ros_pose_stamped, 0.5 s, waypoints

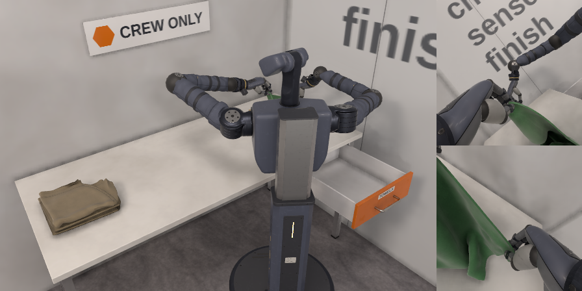R 628 -152 969, -8 13 -99, 81 59 1, 0, tips 16 48 121, 20 60 126, 3 58 125, -12 52 122, -28 54 109. L 512 26 1081, 23 -59 -77, -28 72 -64, 0, tips 17 -49 121, 20 -58 125, 5 -54 125, -13 -51 122, -28 -53 109. Base. Camera -1318 263 1877, 86 2 -51, -1 -100 -4
right_pose: {position: {x: 0.6283, y: -0.1518, z: 0.9688}, orientation: {x: -0.450, y: -0.890, z: -0.038, w: 0.064}}
right_gripper: {position: 0.0000}
right_thumb: {thumb_x: 0.0158, thumb_y: 0.0478, thumb_z: 0.1208}
right_index: {index_x: 0.0197, index_y: 0.0598, index_z: 0.1260}
right_middle: {middle_x: 0.0033, middle_y: 0.0580, middle_z: 0.1251}
right_ring: {ring_x: -0.0124, ring_y: 0.0522, ring_z: 0.1220}
right_little: {little_x: -0.0281, little_y: 0.0540, little_z: 0.1091}
left_pose: {position: {x: 0.5118, y: 0.0257, z: 1.0807}, orientation: {x: -0.173, y: 0.925, z: -0.333, w: 0.063}}
left_gripper: {position: 0.0000}
left_thumb: {thumb_x: 0.0174, thumb_y: -0.0491, thumb_z: 0.1208}
left_index: {index_x: 0.0201, index_y: -0.0578, index_z: 0.1254}
left_middle: {middle_x: 0.0045, middle_y: -0.0538, middle_z: 0.1246}
left_ring: {ring_x: -0.0128, ring_y: -0.0509, ring_z: 0.1216}
left_little: {little_x: -0.0278, little_y: -0.0526, little_z: 0.1094}
base: {forward: 0.0000, left: 0.0000, turn_left: 0.000}

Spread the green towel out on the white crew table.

right_pose: {position: {x: 0.6034, y: -0.1499, z: 1.0152}, orientation: {x: -0.499, y: -0.865, z: -0.038, w: 0.041}}
right_thumb: {thumb_x: 0.0214, thumb_y: 0.0797, thumb_z: 0.0997}
right_index: {index_x: 0.0194, index_y: 0.0339, index_z: 0.1137}
right_middle: {middle_x: 0.0049, middle_y: 0.0457, middle_z: 0.1190}
right_ring: {ring_x: -0.0124, ring_y: 0.0521, ring_z: 0.1220}
right_little: {little_x: -0.0280, little_y: 0.0539, little_z: 0.1091}
left_pose: {position: {x: 0.5137, y: 0.0563, z: 1.1011}, orientation: {x: -0.166, y: 0.925, z: -0.338, w: 0.059}}
left_thumb: {thumb_x: 0.0209, thumb_y: -0.0799, thumb_z: 0.1004}
left_index: {index_x: 0.0197, index_y: -0.0322, index_z: 0.1133}
left_middle: {middle_x: 0.0049, middle_y: -0.0439, middle_z: 0.1193}
left_ring: {ring_x: -0.0128, ring_y: -0.0513, ring_z: 0.1216}
left_little: {little_x: -0.0277, little_y: -0.0525, little_z: 0.1094}
base: {forward: 0.0003, left: 0.0000, turn_left: 0.000}
